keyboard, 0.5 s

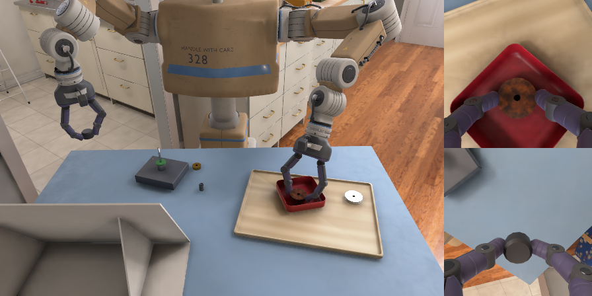R -380 458 768, 0 100 0, -84 0 -55, 22, tips 0 -20 145, 0 19 146. L 166 583 643, -30 86 -42, -81 0 58, 35, tips 0 25 146, 0 -26 146. Base. Camera 609, -3 56 83, 100 5 0

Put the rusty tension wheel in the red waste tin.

R> x15 L> r7 z9 thumb 0 14 2 index 0 -16 3
